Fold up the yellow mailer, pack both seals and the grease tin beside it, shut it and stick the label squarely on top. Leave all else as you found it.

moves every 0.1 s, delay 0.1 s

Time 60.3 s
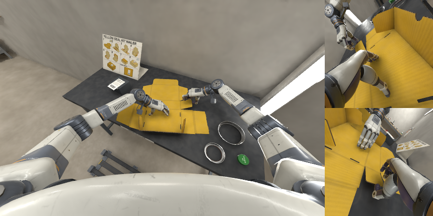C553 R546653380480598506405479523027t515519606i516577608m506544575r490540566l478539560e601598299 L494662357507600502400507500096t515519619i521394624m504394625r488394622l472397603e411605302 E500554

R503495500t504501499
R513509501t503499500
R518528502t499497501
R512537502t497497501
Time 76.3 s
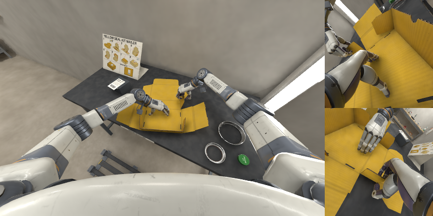C553 R535651383500600496400500507017t516518606i519556608m506544574r490540566l478539560e586591313 L494661357507600502400507500096t515519618i521394624m504393625r488394622l472397603e412604301 E500554

Rt500505499i501496497m500500499l500500499
R500501501501500500500t500504500i500497500m501500500l501500500
R499498498503500500500t501504500m500500501
R499496493505500500500t501504500m500500501
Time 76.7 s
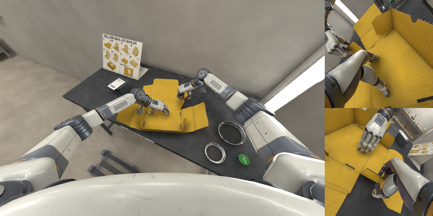C553 R535651383500600497400500507010t516522606i519552607m507543574r490540566l479539559e589591311 L494661357507600502400507501096t515519618i521394624m504393625r488394622l472397603e412604301 E500554

R498495490506500500500t501504500
R498496486507500499500t501505500
R497496483508500499500t500505501
R496498481508500500500t500505500
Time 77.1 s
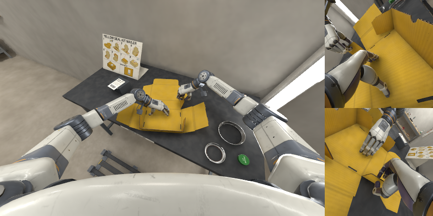C553 R535647377501600508400500507005t517528606i519551608m506543575r490540566l479539560e600593304 L494661357507600502400507501096t514519618i521394624m504394625r488394622l472397603e412604301 E500554

R496500481509500500500t500505500
R497503480509500499500t500505500
R497506479509500499500t500505500
R497508481509499500500t500505500 Lm501510502
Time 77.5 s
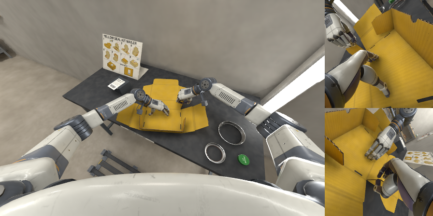C553 R533646367502598522400500507000t517534607i519551608m506543575r490540566l479539560e609594295 L494661357507600502400507501096t514519618i521394624m504394625r488394622l472397603e412604301 E500554

R497510483509499500500t500505500
R498512485508500499500t500505500
R498513487507500499500t500505500
R499513490506500500500t500502499i500498499
